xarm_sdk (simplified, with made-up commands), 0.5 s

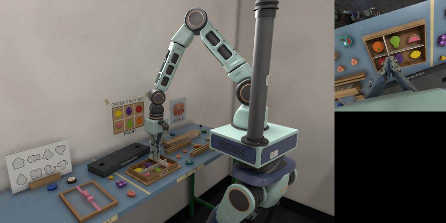R 339 262 861, 4 2 -100, -16 99 1, 1. Base. Camera -496 819 1333, 77 -58 -25, -60 -80 -1
arm.set_servo_cartesian([338.8, 262.3, 860.9, 179.5, 2.3, -170.7])
arm.set_gripper_position(4)
base.move(0.0, 0.0, 0.0)

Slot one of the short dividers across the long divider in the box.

arm.set_servo_cartesian([341.8, 263.4, 850.3, 179.6, 0.4, -170.8])
arm.set_gripper_position(0)
base.move(-0.1, 0.0, 0.0)
